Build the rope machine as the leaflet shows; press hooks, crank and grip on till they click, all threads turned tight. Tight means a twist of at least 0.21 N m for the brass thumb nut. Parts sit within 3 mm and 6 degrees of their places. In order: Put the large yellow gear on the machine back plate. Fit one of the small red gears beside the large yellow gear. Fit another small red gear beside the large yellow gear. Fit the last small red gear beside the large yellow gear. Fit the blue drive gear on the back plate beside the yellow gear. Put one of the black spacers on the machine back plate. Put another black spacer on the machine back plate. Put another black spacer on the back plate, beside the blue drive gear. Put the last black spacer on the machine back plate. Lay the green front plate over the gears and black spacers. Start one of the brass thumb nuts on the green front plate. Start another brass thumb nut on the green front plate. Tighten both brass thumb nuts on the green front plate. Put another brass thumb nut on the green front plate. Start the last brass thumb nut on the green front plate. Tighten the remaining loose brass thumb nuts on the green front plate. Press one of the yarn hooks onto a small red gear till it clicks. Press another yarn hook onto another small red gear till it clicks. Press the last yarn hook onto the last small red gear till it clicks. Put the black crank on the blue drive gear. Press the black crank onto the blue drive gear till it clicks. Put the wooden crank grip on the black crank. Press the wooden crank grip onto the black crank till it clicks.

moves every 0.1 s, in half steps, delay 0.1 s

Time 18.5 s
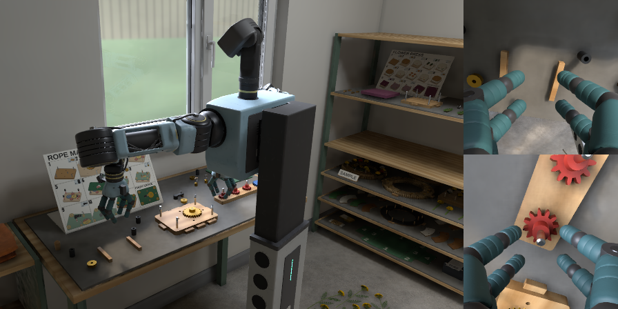C520 R496691654500600500592500461039t518473631i519528631m481527631r481474631e544592694 L409672563500600500560500580033t519525631i519475631m481475631r481525631e420586494

hold
R503500501t500505500i500494500m500495500r500505500
R503502501t500511500i500488500m500489500r500511500e509512499
R502500499t500511500m500489500r500511500e508516497
Rt500511500i500488500m500489500r500511500e512514500
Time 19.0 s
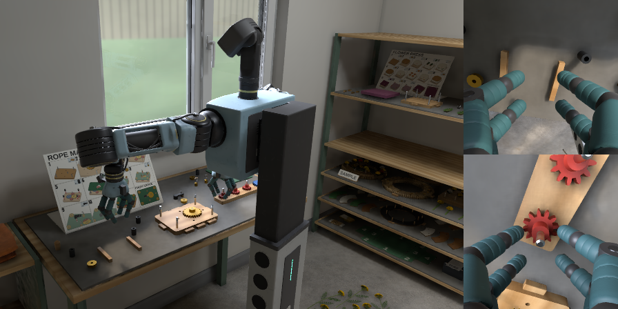C520 R496691654500600500592500461025t518480631i519521631m481521631r481479631e546593694 L409672563500600500560500580033t519525631i519475631m481475631r481525631e420586494

Rt500502500i500496499m500497499r500503499
R503500501t500506498i500489496m500489496r500511496e509510499
Rt500512494i500480490m500482491r500518491e508512497
Rt500516493i500476488m500478489r500522489
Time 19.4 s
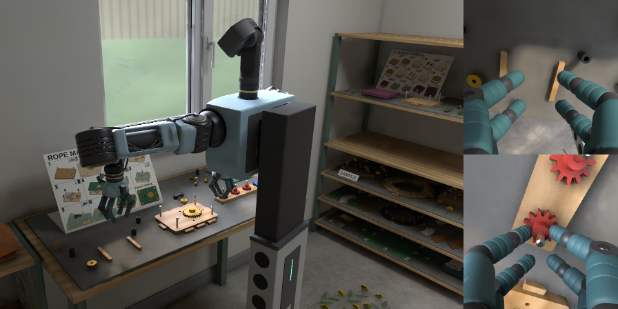C520 R496691654500600500592500461014t518485631i519515630m481511629r481489629e547595694 L409672563500600500560500580033t519525631i519475631m481475631r481525631e420586494

R502498499m500485492r500515492
R502496499t500515494i500476489m500486493r500514493
R502494499
R502492499
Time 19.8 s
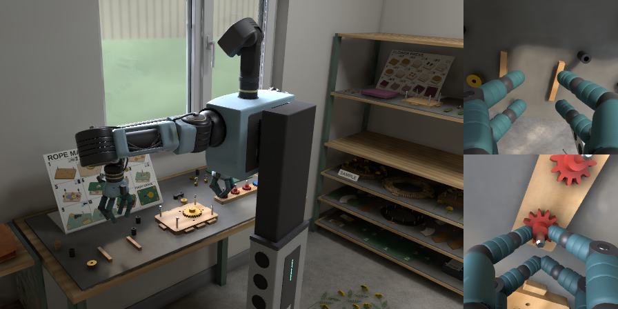C520 R496691654500600500592500461012t518486630i519514630m481506627r481495627e548595694 L409672563500600500560500580033t519525631i519475631m481475631r481525631e420586494

R502480499i500476488
R502464499
R499438496
R497414488
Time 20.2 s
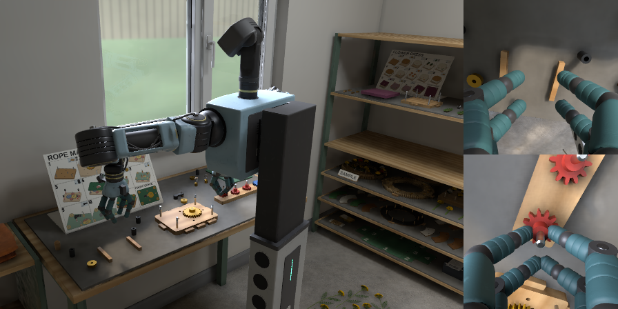C520 R496686654500600500592500461012t518486630i519514630m481506627r481495627e550593694 L409672563500600500560500580033t519525631i519475631m481475631r481525631e420586494

R483398463500496500500
R470396433500492500500
R456412400500488500500
R445434376502484499500
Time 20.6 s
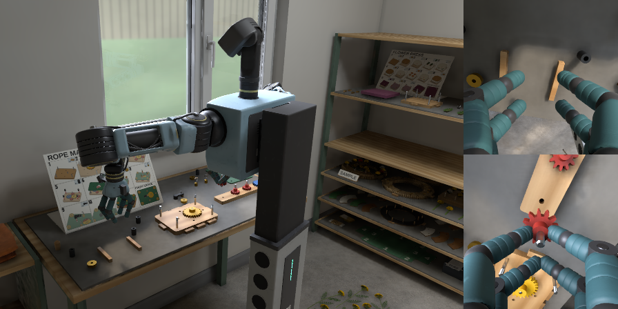C520 R493669647499600500593501463012t518486630i519514630m481506627r481495627e544588695 L409672563500600500560500580033t519525631i519475631m481475631r481525631e420586494

R438462362499482498500e330496461
R437484357499482498500e328508439
R439498356498482501500e339516419
R440508358498484501500e355526404
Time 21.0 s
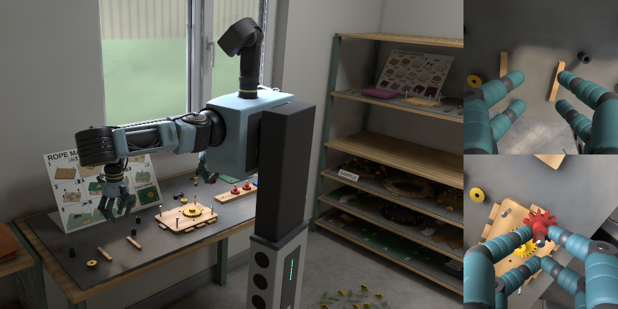C520 R481663624501600501596500473012t518486630i519514630m481506627r481495627e514588686 L409672563500600500560500580033t519525631i519475631m481475631r481525631e420586494

R447532372498484501500e382532405
R457558394497488502500
R471588431497492502500
R486602464
